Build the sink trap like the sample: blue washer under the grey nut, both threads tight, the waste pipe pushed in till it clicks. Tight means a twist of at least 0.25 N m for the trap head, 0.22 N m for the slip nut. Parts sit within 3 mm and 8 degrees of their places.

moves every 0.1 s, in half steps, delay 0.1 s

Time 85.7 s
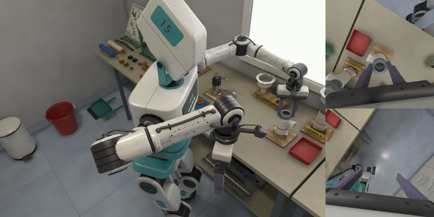C541 R525677367500600500464500407128e453618348 L628742489500600500411500545054e578668545

L500500500500614500500
L500500500500614500500e501496497
L502500499500612500500
L502500499500612500500
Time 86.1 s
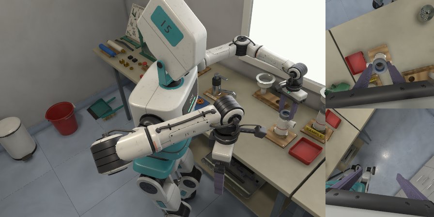C541 R525677367500600500464500407128e453618348 L627742489500600500475500597054e578668546

L502500499500614500500
L502500499500614500500
L502500499500614500500
L502500499500614500500
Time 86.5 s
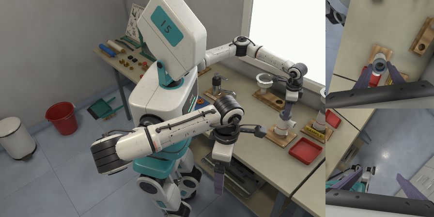C541 R525677368500600500464500407128e453618348 L627742489500600500557500582054e578669546

L501500497500612500500e503496495
L501500497500612500500
L501500497500614500500
L501500497500614500500
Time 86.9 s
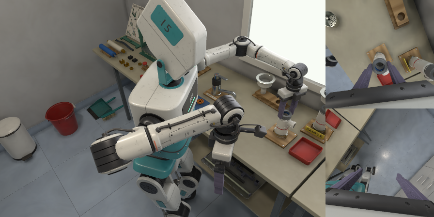C541 R525677368500600500464500407128e453618348 L628742489500600500599500510054e578669545

L501500497500614500500
L499500498500614500500
L499500498500612500500
L499500498500612500500
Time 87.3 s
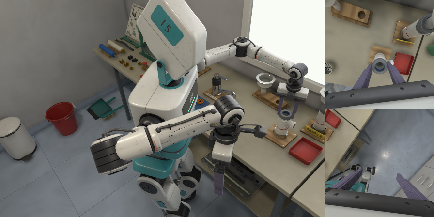C541 R525677368500600500464500407128e453618348 L628742489500600500573500432054e578670545

L499500498500614500500e498496501
L499500498500614500500
L499500498500614500500
L499500498500608500500
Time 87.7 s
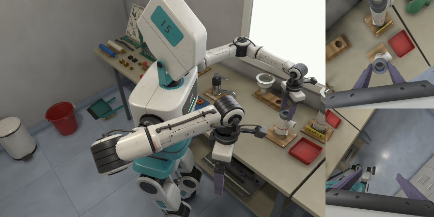C541 R525677367500600500464500407128e453618348 L628742489500600500498500400056e578670546

L500500500500590500500
L500500500500564500500
L500500500500536500500
hold
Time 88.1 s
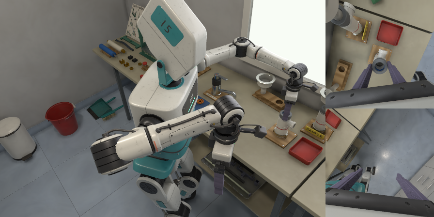C541 R525677367500600500464500407128e453618348 L628742489500600500452500412056e578670546

hold
L500500500500502500514
hold
hold
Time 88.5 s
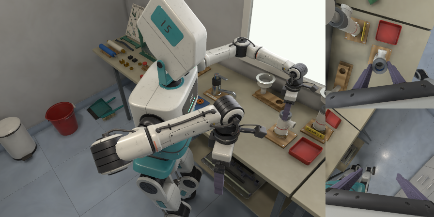C541 R525677367500600500464500407128e453618348 L628742489500600500452500412055e578670546

hold
hold
hold
L500496500500500500540
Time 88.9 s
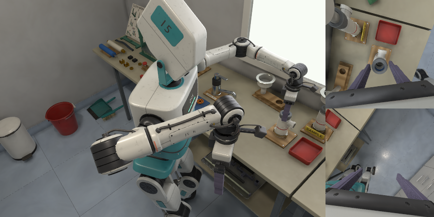C541 R525677367500600500464500407128e453618348 L628742489500600500451500413069e578670546

L500484500500500500540
L501470502500500500537
L501466508
L500470519
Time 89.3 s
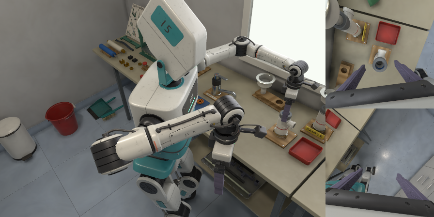C541 R525677367500600500464500407128e453618348 L628737490500600500451500413109e578668546

L500478544500494500500
L500488570500488500500
L501496592500478500500e469492557
L502500607500468500500
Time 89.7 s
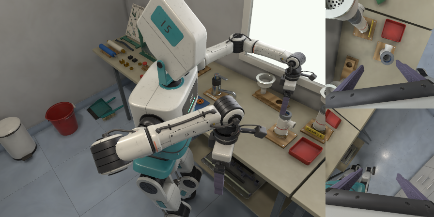C541 R525677367500600500464500407128e453618348 L628734504501600500459500409128e573667556

L501502616501460502500
L502506620501456502500
L503510621500454500500
L502510620500454500500
